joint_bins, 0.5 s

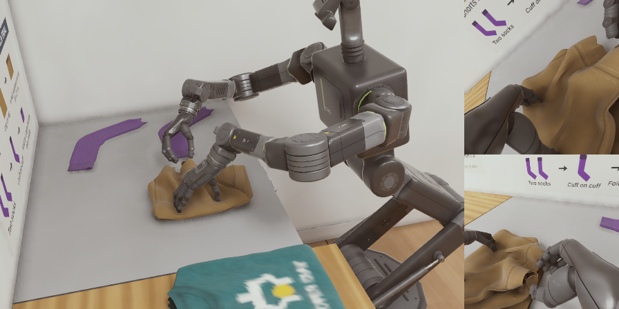R joints 58 45 -43 106 66 -62 56, 550 -121 866, -8 62 -78, 100 6 -6, 32, tips 15 23 124, 21 70 126, 4 71 125, -13 71 121, -28 73 109. L joints 105 30 -106 106 53 -67 84, 550 68 821, 1 0 -100, -100 7 -1, 95, tips 16 9 123, 21 -97 127, 4 -106 126, -13 -106 122, -28 -104 102. Torso joints 190. Base. Camera 799 1396 1746, -22 -84 -50, -96 29 -5

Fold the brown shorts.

126 125 120 129 119 135 134 84 128 128 128 128 128 128 128 128 128 128 128 128 128 128 128 128 128 128 128 128 128 128 246 128 128 128 128 127 128 128 128 127 128 128 128 128 128 128 128 128 128 128
